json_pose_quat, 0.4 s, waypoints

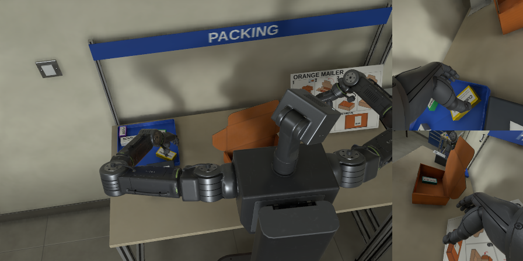R 484 -299 196, -20 7 -98, 33 94 0, 70, tips 12 -2 105, 18 80 105, 3 81 106, -10 81 103, -23 80 90. L 472 342 74, -1 -1 -100, -79 62 0, 60, tips 13 -3 104, 18 -76 105, 3 -76 105, -10 -77 102, -23 -75 92. Base. Camera -503 255 1327, 65 -2 -76, -9 -99 -5
{"right": {"position": [0.484, -0.299, 0.196], "rotation": [0.105, -0.166, -0.980, -0.018], "gripper": 0.070, "thumb": [0.012, -0.002, 0.105], "index": [0.018, 0.080, 0.105], "middle": [0.003, 0.081, 0.106], "ring": [-0.010, 0.081, 0.103], "little": [-0.023, 0.080, 0.090]}, "left": {"position": [0.472, 0.342, 0.074], "rotation": [0.007, 0.436, -0.900, 0.003], "gripper": 0.060, "thumb": [0.013, -0.003, 0.104], "index": [0.018, -0.076, 0.105], "middle": [0.003, -0.076, 0.105], "ring": [-0.010, -0.077, 0.102], "little": [-0.023, -0.075, 0.092]}, "base": [0.000, 0.000, 0.000]}

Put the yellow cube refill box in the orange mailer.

{"right": {"position": [0.484, -0.299, 0.195], "rotation": [0.106, -0.166, -0.980, -0.019], "middle": [0.003, 0.080, 0.106], "little": [-0.023, 0.081, 0.089]}, "left": {"position": [0.487, 0.365, 0.064], "rotation": [0.000, 0.477, -0.879, -0.002], "gripper": 0.061, "index": [0.018, -0.075, 0.105], "little": [-0.023, -0.078, 0.090]}}
